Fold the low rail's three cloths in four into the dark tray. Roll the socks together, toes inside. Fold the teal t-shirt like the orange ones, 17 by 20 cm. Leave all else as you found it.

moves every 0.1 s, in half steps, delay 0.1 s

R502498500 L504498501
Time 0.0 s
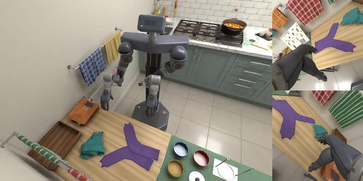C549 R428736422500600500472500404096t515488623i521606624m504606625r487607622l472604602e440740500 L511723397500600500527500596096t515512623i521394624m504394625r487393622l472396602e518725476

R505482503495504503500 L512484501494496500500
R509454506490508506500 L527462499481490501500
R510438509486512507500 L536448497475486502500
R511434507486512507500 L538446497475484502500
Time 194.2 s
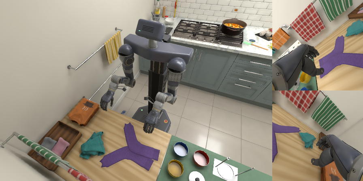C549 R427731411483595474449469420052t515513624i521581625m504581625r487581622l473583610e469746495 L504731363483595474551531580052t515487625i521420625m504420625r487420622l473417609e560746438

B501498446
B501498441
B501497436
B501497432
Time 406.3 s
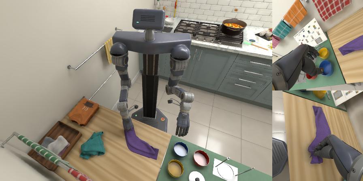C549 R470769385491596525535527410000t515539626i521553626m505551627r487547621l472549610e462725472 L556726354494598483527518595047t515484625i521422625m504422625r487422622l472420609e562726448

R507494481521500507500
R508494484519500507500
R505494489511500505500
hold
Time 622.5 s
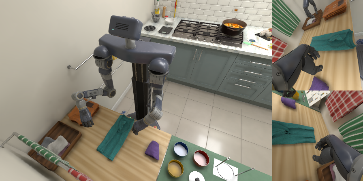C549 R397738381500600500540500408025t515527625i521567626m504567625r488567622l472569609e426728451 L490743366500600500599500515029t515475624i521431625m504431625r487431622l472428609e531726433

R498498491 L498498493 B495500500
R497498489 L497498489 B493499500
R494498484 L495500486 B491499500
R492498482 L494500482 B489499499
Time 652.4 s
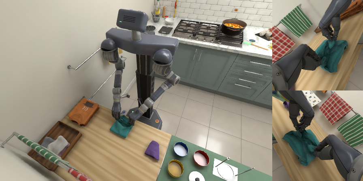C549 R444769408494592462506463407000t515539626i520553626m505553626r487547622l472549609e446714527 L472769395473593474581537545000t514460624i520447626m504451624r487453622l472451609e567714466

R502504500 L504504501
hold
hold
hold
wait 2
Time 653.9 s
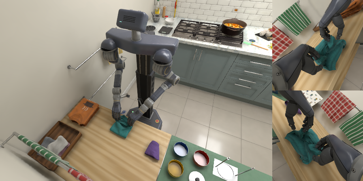C549 R445770409496594467505467406029t515525624i521569625m504569626r487567622l472569609e446715526 L473770396475594478582533546029t515475624i521431625m504432625r488433622l473432609e566714466

R501500504 L500498502502500499500
R500498502502500499500
R500498502504500499500 L501500502502500499500
R501498502 L501500502
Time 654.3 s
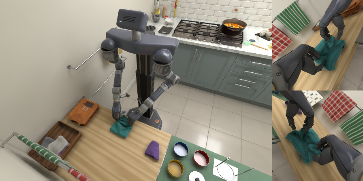C549 R445770410497595469505469405028t515525624i521568625m504568625r487568622l472571609e446715526 L473770397476595480583531547028t515474624i521432625m504432625r488432622l472429609e566714467

R503498503502500499500 L501498502502500499500
R504500507507500496500 L502500507507500496500
R505502512512500495500 L506500510512500495500
R505502512514500493500 L506500510514500493500
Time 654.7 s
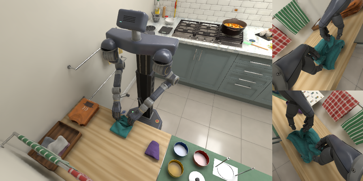C549 R445770411498596472504472404028t515525624i521568625m504568625r487568622l472571609e446715526 L474770397478596483583528548028t515474624i521432625m504432625r488432622l472429609e565715467

R505500512515502491500 L506502510515500491500
R507500512515500491500 L506502510514500493500
R507502512512500493500 L505502512514500493500
R507502512512500493500 L505502512515500491500
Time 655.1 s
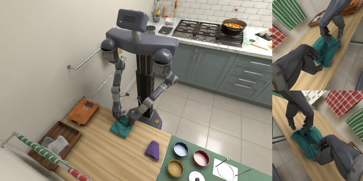C549 R447770414504598483503483401028t515525624i521568625m504568625r487568622l472571609e446716525 L475770400483598494584518551028t515474624i521432625m504432625r488432622l472429609e563716467

R507502514514500493500 L505500512512500493500
R507502514512500495500e491502496 L507500512510500494500
R509500513510500494500e492500500 L507502512510502494500
R509500515508500494500e498500501 L507502514507502496500
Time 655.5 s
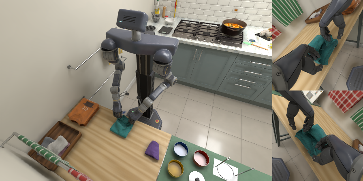C549 R448771417509599492502492400028t515525624i521568625m504568625r487568622l472571609e445716524 L477771403488599503585509552028t515474624i521432625m504432625r488432622l472429609e561716467

R507502514507500496500 L509502515507500496500
R507502514507500496500 L509502515509500496500
R509502515507500496500 L507502514507500496500
R507502514507500496500 L507502514507500496500
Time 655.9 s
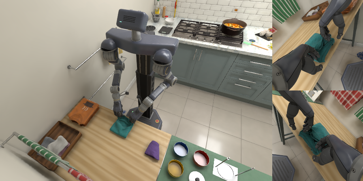C549 R450771420513599498502498400028t515525624i521568625m504568625r487568622l472571609e445716524 L479771406491599510586502552028t515474624i521432625m504432625r488432622l472429609e561717467

R507500514507500496500 L507500512507500496500
R501488511 L509486506505500497500
R496474507502500500500 L508474500
R493468504 L509468498
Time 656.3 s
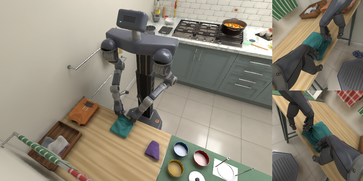C549 R451770423516599503502503400028t515525624i521568625m504568625r487568622l472571609e445716525 L480770409494599515586497552028t515474624i521432625m504432625r488432622l472429609e561716467

R491468504 L509468496
R493468504 L509468496
R493470504 L507470498
R495482503 L504482499
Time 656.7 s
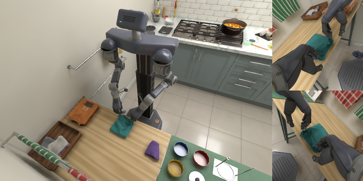C549 R450763424515599503502503400028t515525624i521568625m504568625r487568622l472571609e445715525 L482763408494599515586497552028t515474624i521432625m504432625r488432622l472429609e562716468

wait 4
L500500500
R500500500
L500500500
hold
hold
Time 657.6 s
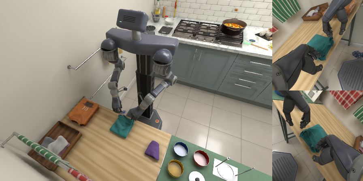C549 R449761424515599503502503400028t515525624i521568625m504568625r487568622l472571609e445715525 L483761408494599515586497552028t515474624i521432625m504432625r488432622l472429609e562716468

R496488484504506501500 L509486480498504500500
R489478468505512503500 L521474458494510499500
R487474464505514505500 L525470451494512499500
R489474464507514504500 L525472451494510499500
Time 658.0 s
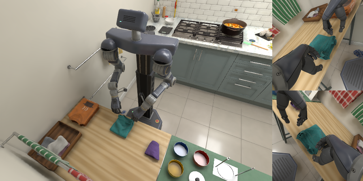C549 R447758420514599505496506400028t515525624i521568625m504568625r487568622l472571609e445718521 L486757402496599512588498548028t515474624i521432625m504432625r488432622l472429609e560718466

R488472466507512504500 L525472451494510499500
R486472467505512505500 L524470453494512499500
R486474467505514505500 L524470453494512499500
R488474466507514504500 L526472453494510499500
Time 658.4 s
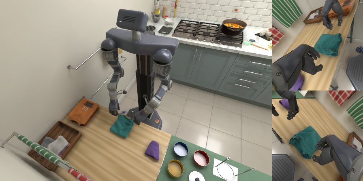C549 R444752412511599508485510402028t515525624i521568625m504568625r487568622l472571609e443724508 L491751390497600508592499540028t515474624i521432625m504432625r488432622l472429609e552723459

R488474466507514504500 L526472453494510499500
R488474466505514505500 L525470451494512499500
R488474466505512505500 L524470453495512497500
R488474466507512506500 L524470453495510497500
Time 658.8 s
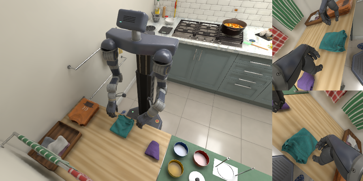C549 R441746404509599512474514404028t515525624i521568625m504568625r487568622l472571609e440728494 L497745379499600504595500532028t515474624i521432625m504432625r488432622l472429609e541727450

R488474468507514504500 L526470453494510499500
R489474470505512503500 L525472457494510499500
R494484482503508503500 L515484475
L503494495500502500500
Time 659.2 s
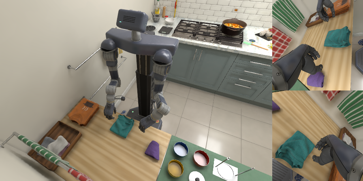C549 R439741397507598516465518408028t515525624i521568625m504568625r487568622l472571609e437729479 L502739369500600500597500525028t515474624i521432625m504432625r488432622l472429609e530729436

R501498504
hold
hold
hold
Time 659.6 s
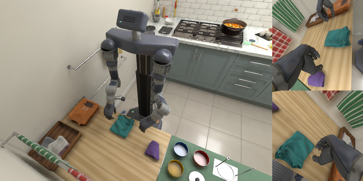C549 R439741397507598516464518408028t515525624i521568625m504568625r487568622l472571609e437728477 L503738369500600500597500524028t515474624i521432625m504432625r488432622l472429609e529729434

R504516484502502499500t500493500i500507500m500507500r500507500l500507500
R506530468507504496500
R509534465509504496500
R509532463509506496500
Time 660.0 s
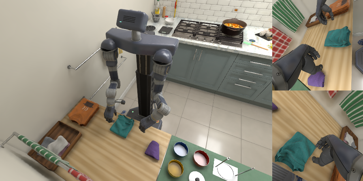C549 R440745392509598520463522410040t515520624i521574625m504574625r487574622l472577609e437728474 L502738369500600500597500524028t515474624i521432625m504432625r488432622l472429609e529729434

R509532463509506496500
R509532465507506496500
R508532467507506496500
R506532467507506496500
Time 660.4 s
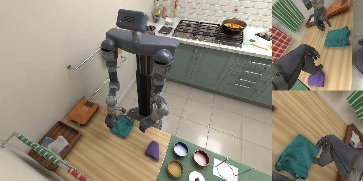C549 R442753384513595527460530413042t515519624i521575625m504575625r487575622l472577609e436727466 L502738369500600500597500524028t515474624i521432625m504432625r488432622l472429609e529729434

R507532465509506496500
R509532465509506496500
R509532465507504496500
R506532467507504496500
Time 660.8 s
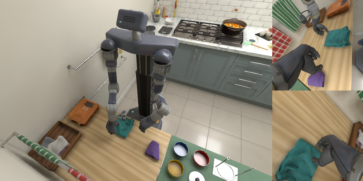C549 R444760376517593533457537418042t515518624i521575625m504575625r487575622l472577609e436724457 L502739369500600500597500524028t515474624i521432625m504432625r488432622l472429609e529729434

R503526480505504497500
R501520494503502497500
R500518500503500497500
R498518501502500499500
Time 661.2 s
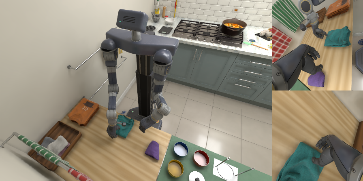C549 R445766372520591537457542420042t515518624i521575625m504575625r487575622l472577609e436722452 L503739368500600500597500524028t515474624i521432625m504432625r488432622l472429609e529729434

R498518501502500499500
R498518500502500499500
R500514502502500499500
R501510504
